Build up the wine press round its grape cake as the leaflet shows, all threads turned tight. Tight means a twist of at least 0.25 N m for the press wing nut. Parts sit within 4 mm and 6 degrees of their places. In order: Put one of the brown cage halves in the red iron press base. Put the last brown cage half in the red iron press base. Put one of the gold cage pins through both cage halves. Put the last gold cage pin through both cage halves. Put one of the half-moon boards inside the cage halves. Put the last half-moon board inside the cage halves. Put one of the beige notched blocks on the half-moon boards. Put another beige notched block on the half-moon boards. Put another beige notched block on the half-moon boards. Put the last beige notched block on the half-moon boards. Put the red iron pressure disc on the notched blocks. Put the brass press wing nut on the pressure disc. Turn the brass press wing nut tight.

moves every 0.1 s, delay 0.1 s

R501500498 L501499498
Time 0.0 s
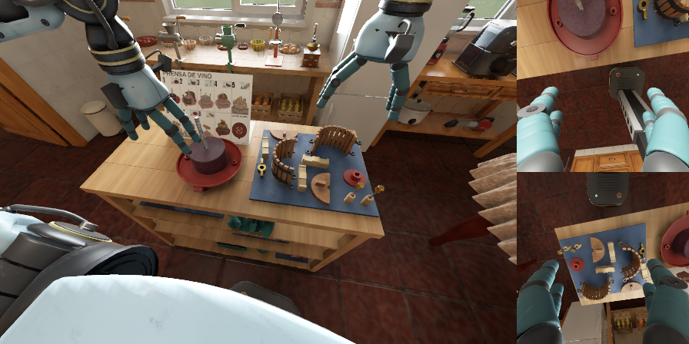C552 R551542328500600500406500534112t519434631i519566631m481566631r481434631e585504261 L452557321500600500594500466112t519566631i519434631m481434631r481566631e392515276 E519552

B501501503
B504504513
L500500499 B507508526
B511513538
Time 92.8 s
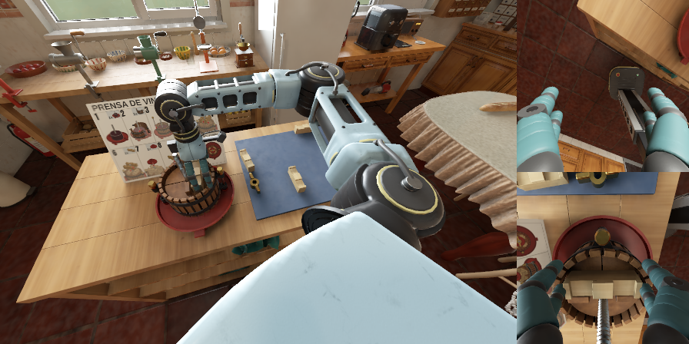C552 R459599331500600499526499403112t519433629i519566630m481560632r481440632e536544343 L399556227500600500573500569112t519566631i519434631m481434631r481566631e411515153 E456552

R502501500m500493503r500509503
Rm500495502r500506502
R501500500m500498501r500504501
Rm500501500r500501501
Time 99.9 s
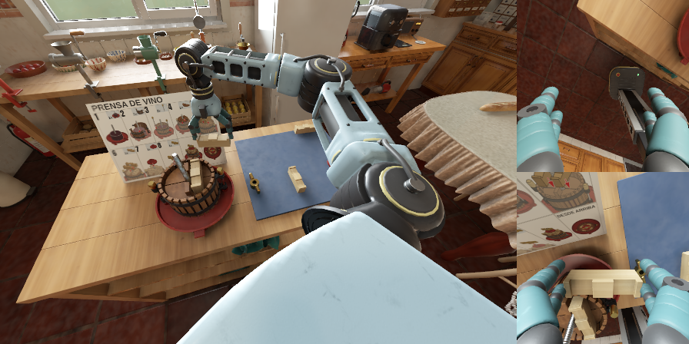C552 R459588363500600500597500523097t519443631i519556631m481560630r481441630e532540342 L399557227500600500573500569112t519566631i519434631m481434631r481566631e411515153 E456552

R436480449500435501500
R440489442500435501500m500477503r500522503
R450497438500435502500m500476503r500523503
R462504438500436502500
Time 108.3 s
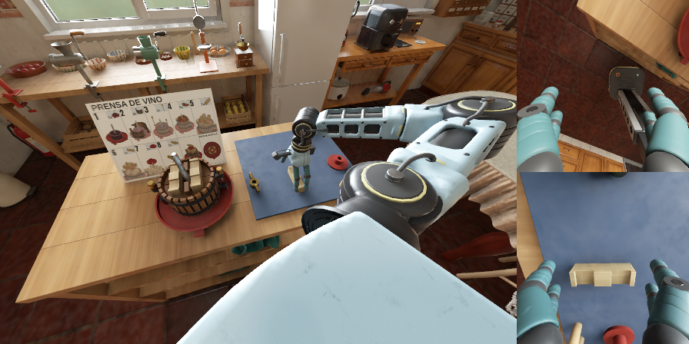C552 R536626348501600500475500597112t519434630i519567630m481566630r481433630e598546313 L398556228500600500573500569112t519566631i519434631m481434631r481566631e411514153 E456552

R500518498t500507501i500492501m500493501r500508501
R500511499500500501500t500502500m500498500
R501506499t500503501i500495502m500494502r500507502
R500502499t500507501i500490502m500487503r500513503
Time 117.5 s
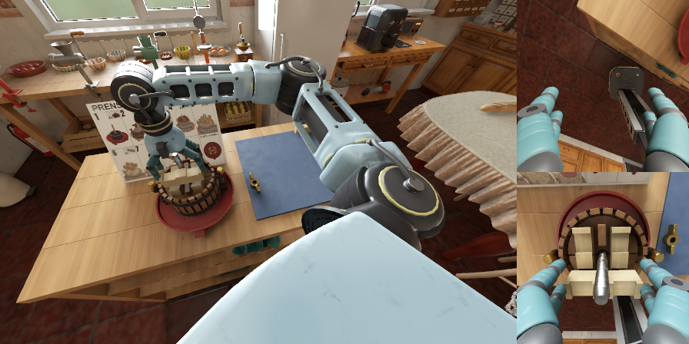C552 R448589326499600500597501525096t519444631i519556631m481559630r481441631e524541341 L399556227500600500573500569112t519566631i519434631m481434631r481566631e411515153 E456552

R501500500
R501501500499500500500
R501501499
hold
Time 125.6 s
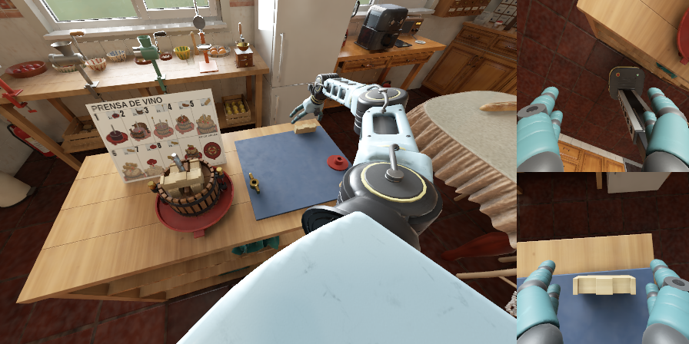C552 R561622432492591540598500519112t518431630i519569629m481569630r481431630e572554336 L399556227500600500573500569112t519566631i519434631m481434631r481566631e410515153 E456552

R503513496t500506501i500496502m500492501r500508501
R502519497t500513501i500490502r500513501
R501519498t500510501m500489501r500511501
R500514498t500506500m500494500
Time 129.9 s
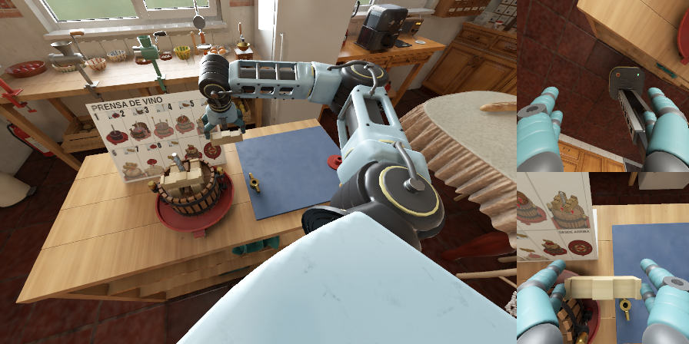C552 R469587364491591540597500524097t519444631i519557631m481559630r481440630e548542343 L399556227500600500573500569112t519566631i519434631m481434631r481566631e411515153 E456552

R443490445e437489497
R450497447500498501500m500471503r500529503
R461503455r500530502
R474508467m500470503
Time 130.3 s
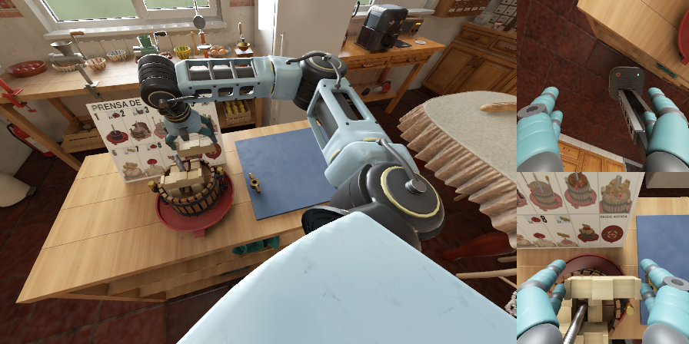C552 R452583348490591540597499525097t519444631i519557631m481559630r481440630e532539342 L399556227500600500573500569112t519566631i519434631m481434631r481566631e411515153 E456552

R485509480r500531502
R494506491m500469502
Rr500532502
Rm500468502
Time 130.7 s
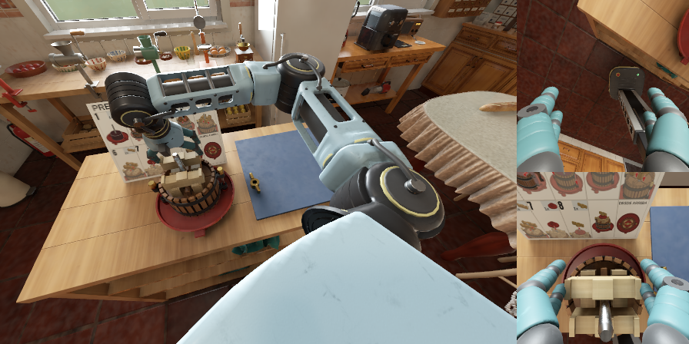C552 R444586339490591540597500526097t519444631i519557631m481559631r481441630e523539340 L399556227500600500573500569112t519566631i519434631m481434631r481566631e411515153 E456552

Rr500533502
Rm500467502
Rr500534502
hold
R503500500m500466501r500535501
R503500501
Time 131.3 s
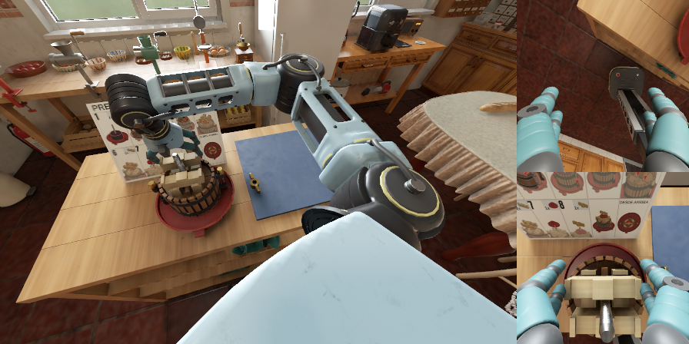C552 R444586339489591540597500526097t519444631i519557631m481559631r481441630e523539340 L399556227500600500573500569112t519566631i519434631m481434631r481566631e411515153 E456552

R503500501m500465501r500536501
hold
Rm500464501r500537501
Rr500538501
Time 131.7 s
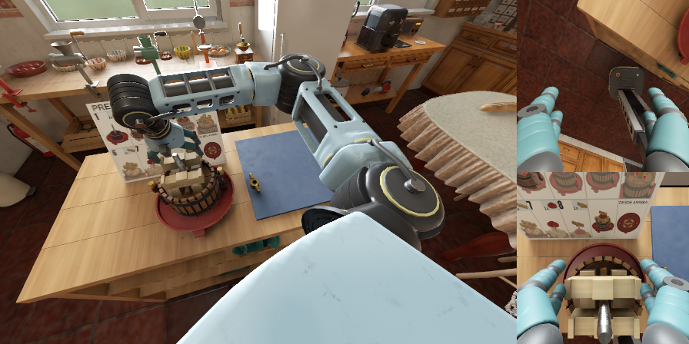C552 R444586339489591540597500526097t519444631i519557631m481559631r481441630e524540340 L399556227500600500573500569112t519566631i519434631m481434631r481566631e411515153 E456552

Rm500463501
Rm500463500r500539501
R502500499
R502501499499499500500m500462500
R502502499r500540500
Rm500461500r500541500
R502501499
Rr500542500
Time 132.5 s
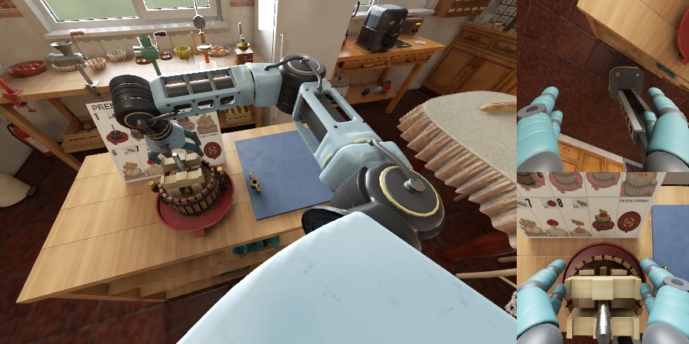C552 R445587339489592539596500527097t519444631i519557631m481559631r481441630e524540340 L399556227500600500573500569112t519566631i519434631m481434631r481566631e411515153 E456552

Rm500460500
Rr500543500
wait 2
R501500500500501500500r500544499
R501501500m500459499
R501503500
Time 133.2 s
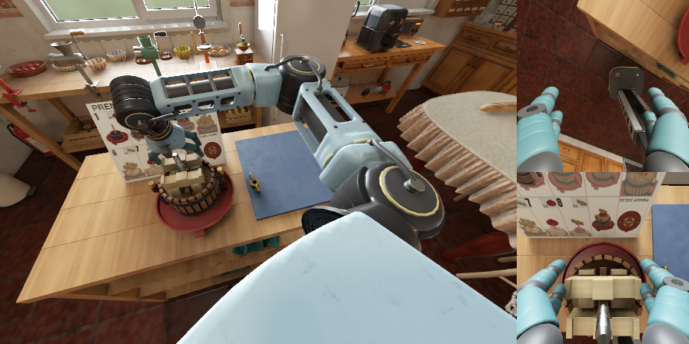C552 R445588339489592539597500526097t519444631i519557631m481559631r481441630e524540340 L399556227500600500573500569112t519566631i519434631m481434631r481566631e411515153 E456552

R501504500r500545499
R502505500m500458499
R502505499
Rr500546499
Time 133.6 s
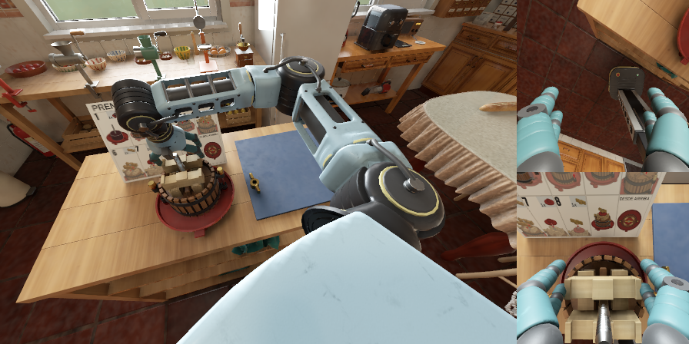C552 R445589339490592539597500526097t519444631i519557631m481559631r481441630e524541341 L399556227500600500573500569112t519566631i519434631m481434631r481566631e411515153 E456552

hold
Rm500457499
hold
R501499500
hold
Rt500488499i500512499m500468506r500534506
R501500500t500481495i500518495m500478506r500524506
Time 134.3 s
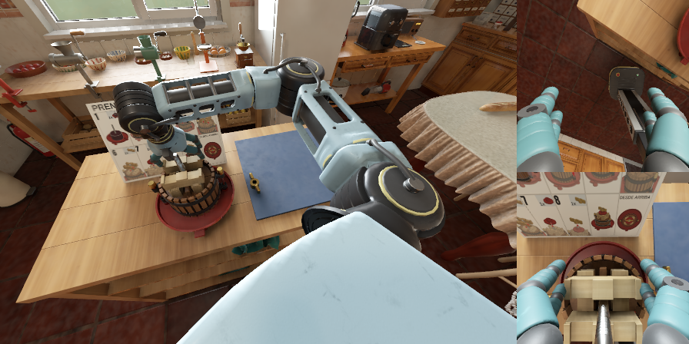C552 R445590339489592539597500526103t519440631i519560631m481559631r481441631e524541341 L399556227500600500573500569112t519566631i519434631m481434631r481566631e411515153 E456552

Rm500481505r500521505
Rm500483504r500518504
R501501500m500486503r500515503
R502500500m500489503r500511503
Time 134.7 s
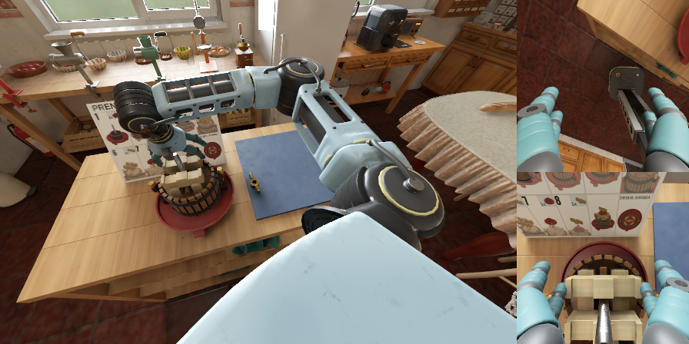C552 R444589339489592539597500526112t518425626i519574626m481561632r481440633e524541341 L399556227500600500573500569112t519566631i519434631m481434631r481566631e411515153 E456552

R502499500i500501499m500492502r500508502
Rm500495501r500505501
R501499500m500498500r500502500
Rm500501500r500500499
Rm500503499r500497499
Rm500505498r500495498
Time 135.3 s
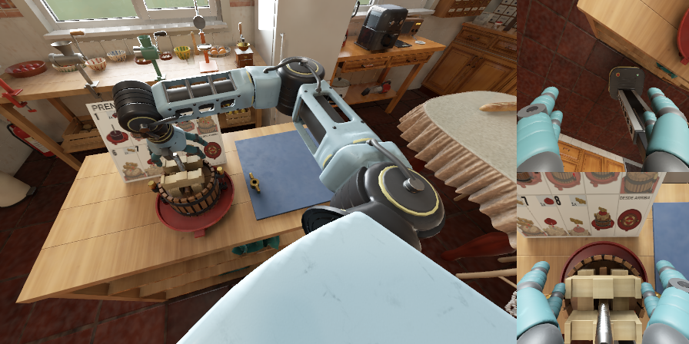C552 R445589339489592539597500526112t518425626i519575626m481563632r481438631e524541341 L399556227500600500573500569112t519566631i519434631m481434631r481566631e411515153 E456552

Rm500508496r500492497
Rm500510495r500489495
Rm500508496r500491496
Rr500494497
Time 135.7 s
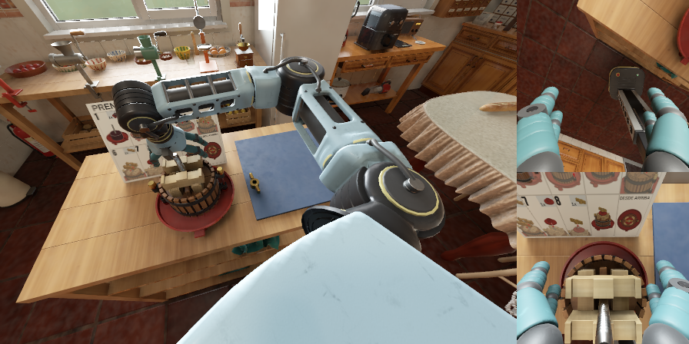C552 R445589339489592539597500526112t518425626i519575626m481572627r481428627e524541341 L399556227500600500573500569112t519566631i519434631m481434631r481566631e411515153 E456552

R502498500m500503499
R502490500r500498499
R504480502
R514470510
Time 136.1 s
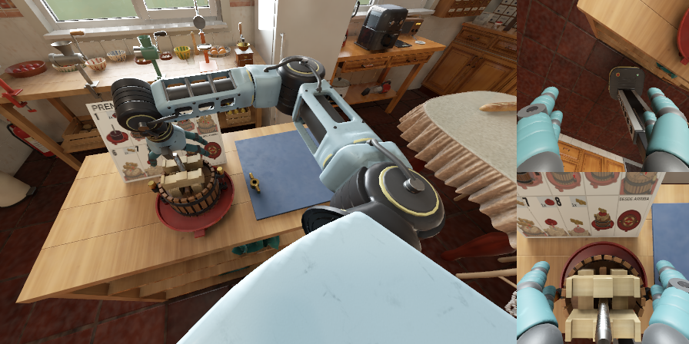C552 R445586339489592539597500526112t519425626i519575626m481575626r481425626e524540340 L399556227500600500573500569112t519566631i519434631m481434631r481566631e411515153 E456552

R528466520t500508504i500494503m500493504r500505503
R548473529498501499500t500514505i500488505m500487505r500512505
R566486533496502498500t500513504m500487504r500512505
R578501531495503498500t500510502i500491503m500489502r500510503
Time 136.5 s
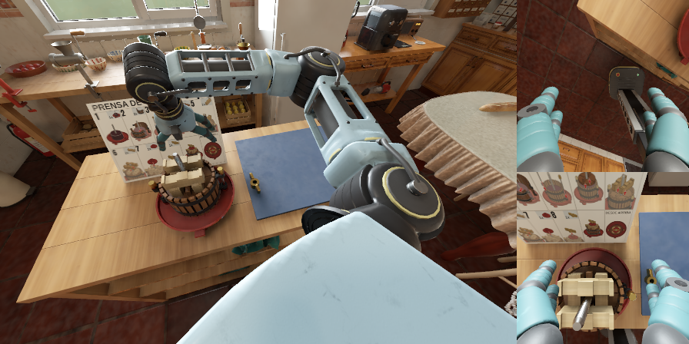C552 R458577348490592537597500525112t519437631i519566630m481565630r481434630e538538343 L399557227500600500573500569112t519566631i519434631m481434631r481566631e411515153 E456552

R584513525494503498500t500513500i500487501m500486501r500514501
R585520519494503498500t500512500i500486501m500487500r500513500
R585524514493503497500t500511500i500487500m500488500r500512500
R584527511493504497500t500512500i500488500m500488500r500511500
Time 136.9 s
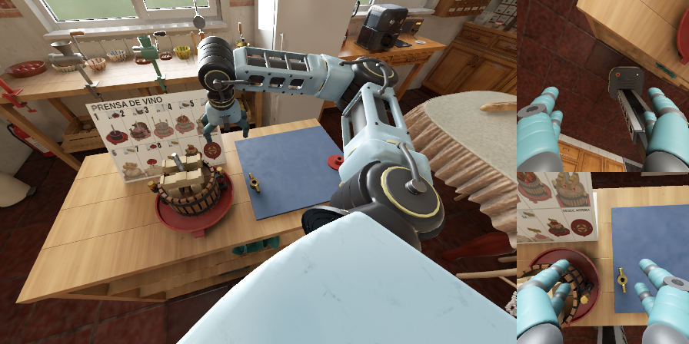C552 R486583355492595531597501522085t519451631i519552631m481550631r481449631e566543338 L399556227500600500573500569112t519566631i519434631m481434631r481566631e411515153 E456552

R584529510493504497500t500512500i500488500m500488500r500512500
R583531509493504497500t500512500i500488500m500488500r500512500
R583532510492503498500t500512500i500488500m500488500r500512500
R582532511493503498500t500512500i500488500m500488500r500512500e551509447 Le500499500
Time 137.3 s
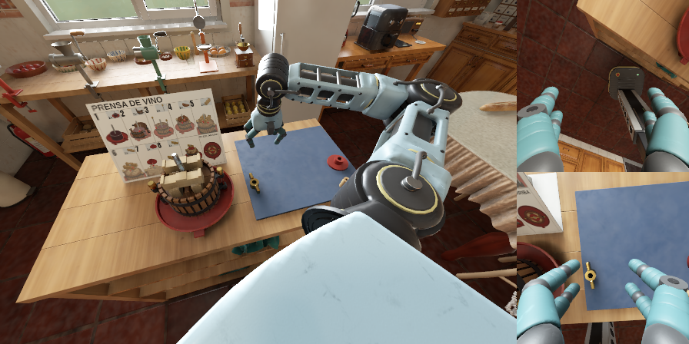C552 R514593358495597523598501518056t519466631i519538631m481537631r481462631e590547323 L399556227500600500573500569112t519566631i519434631m481434631r481566631e411515153 E456552

R582531513493503498500t500505500i500488500m500489500r500512500
R581531515494503498500t500505500i500495500m500495500r500505500
R581531516494503498500i500495500m500495500r500505500
R581530518494503498500t500503499i500496499m500496499r500504499e518503464
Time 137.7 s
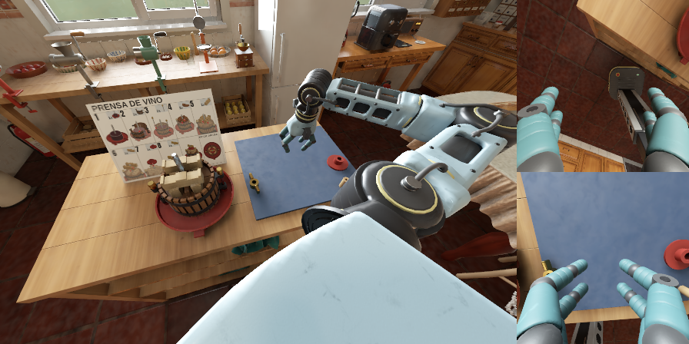C552 R541604363497599516599501515038t519474631i519529631m481527631r481471631e602549306 L398557228500600500573500569112t519566631i519434631m481434631r481566631e410515153 E456552

R581529519494503498500t500506498i500490498m500490498r500510498
R581528519493503498500t500499500i500498500m500499500r500502500
R581527518493504498500t500498501
R577527515493504498500e501502496
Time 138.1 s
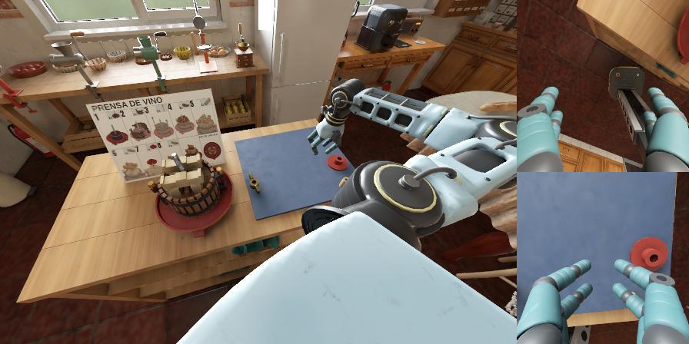C552 R569614370498600507599501512032t519476631i519524631m481523631r481476631e605549299 L398556228500600500573500569112t519566631i519434631m481434631r481566631e410515153 E456552

R568527512494503498500
R549526508496502498500
R531523505497502498500
R514515502
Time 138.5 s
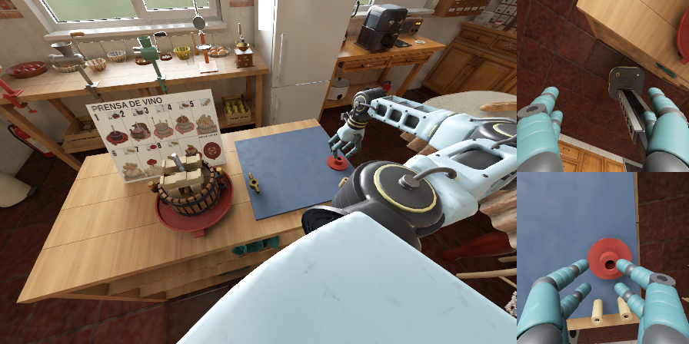C552 R587623373499600501600501509034t519475631i519525631m481525631r481475631e605550299 L398557228500600500573500569112t519566631i519434631m481434631r481566631e410515153 E456552

hold
hold
hold
hold
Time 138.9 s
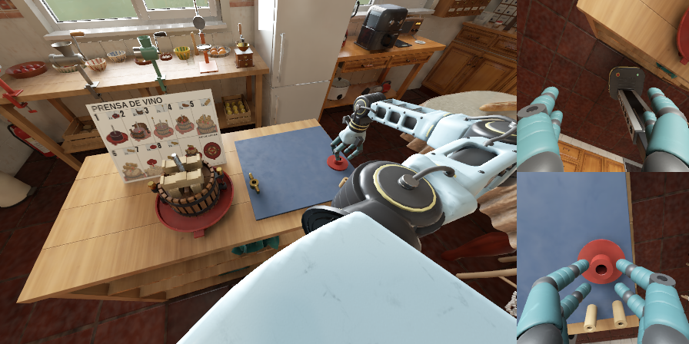C552 R590626373500600500600500508034t519475631i519525631m481525631r481475631e605550301 L398557228500600500573500569112t519566631i519434631m481434631r481566631e410515153 E456552

hold
hold
hold
R498499499
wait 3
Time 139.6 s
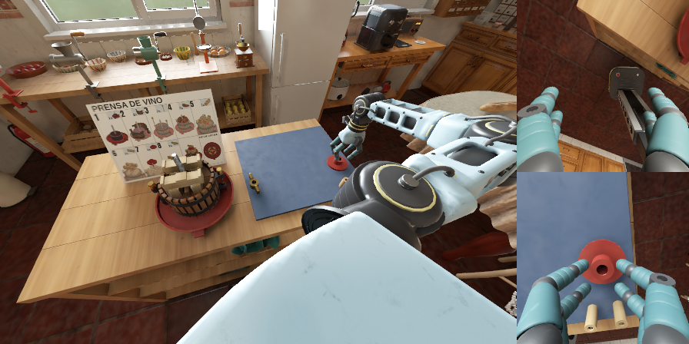C552 R589626373501600500600499508034t519475631i519525631m481525631r481475631e604550301 L398557228500600500573500569112t519566631i519434631m481434631r481566631e410515153 E456552

hold
R500507499
R500515499t500506500i500495500m500495500r500505500
R500520499500499501500
R500520499t500506500i500495500m500495500r500505500
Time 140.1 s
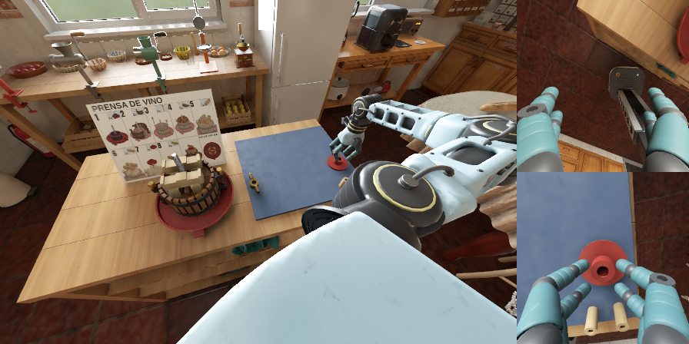C552 R589629373500600500600500508029t519478631i519523631m481523631r481477631e604550302 L398557228500600500573500569112t519566631i519434631m481434631r481566631e410515153 E456552

R500515499t500506500i500495500m500495500r500505500
Rt500506500i500495500m500495500r500505500
R500503498t500506500i500495500m500495500r500505500
Rt500506500i500495500m500501500r500505500
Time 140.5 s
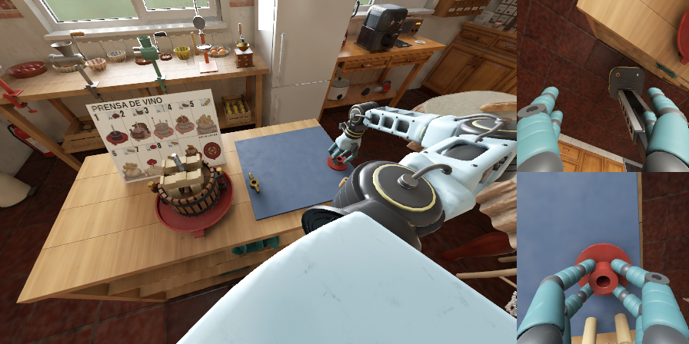C552 R589634373500600500600500509016t519485631i519517631m481518631r481483631e603551303 L398557228500600500573500569112t519566631i519434631m481434631r481566631e410515153 E456552

Rt500502499i500498499m500498499r500502499
Rt500509496i500486494m500484494r500514494
R501500499t500517491i500473486m500472486r500525487
Rm500474487
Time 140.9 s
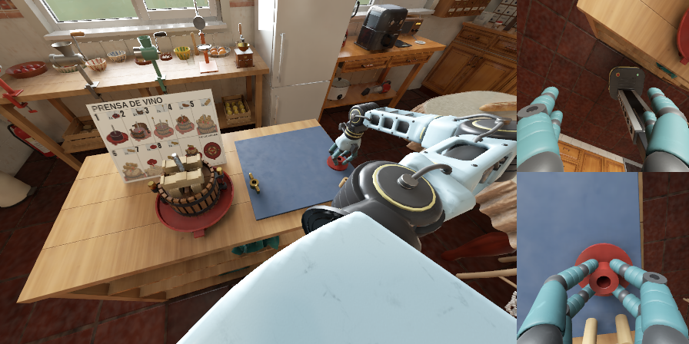C552 R589634373500600500600500508011t519488631i519515631m481515631r481485631e603551303 L398557228500600500573500569112t519566631i519434631m481434631r481566631e410515153 E456552

Rt499514493i500476489m500477489
Rt499516492i500474486m500475487r500526486
R500497499t499518491i500471484m500472485r500529484
R500494499i500471483m500471484r500530483
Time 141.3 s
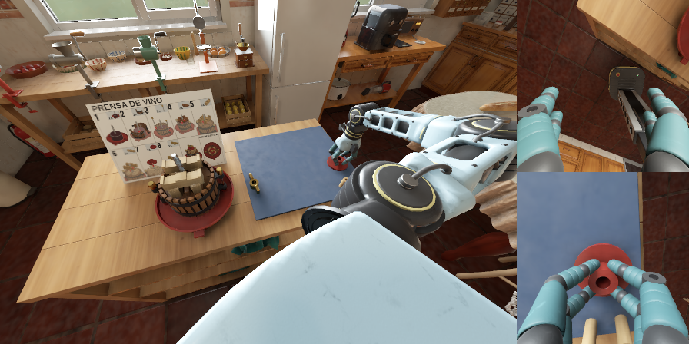C552 R589634373500600500600500508009t519489630i519514630m481514630r481486630e603551303 L398557228500600500573500569112t519566631i519434631m481434631r481566631e410515153 E456552

R500488499i500470483e502502495
R500482498t499519489i500469481m500469482r500531481
R499479498
R499478498t499519490m500470482
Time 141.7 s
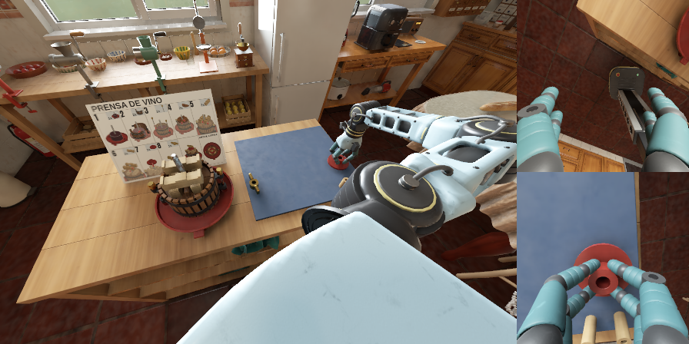C552 R589632373500600500600500508008t519489630i519514630m481514630r481486630e604551302 L398557228500600500573500569112t519566631i519434631m481434631r481566631e410515153 E456552

hold
R500491499
hold
hold
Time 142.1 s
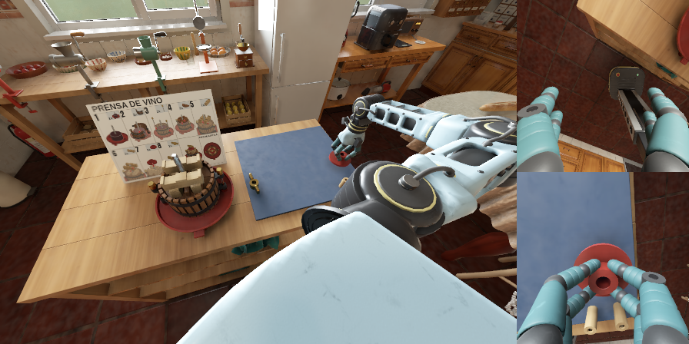C552 R589627373500600500600500509008t520490629i519514630m481514630r481486630e604550301 L398557228500600500573500569112t519566631i519434631m481434631r481566631e410515153 E456552

hold
R495490498
R489481496
R474472491
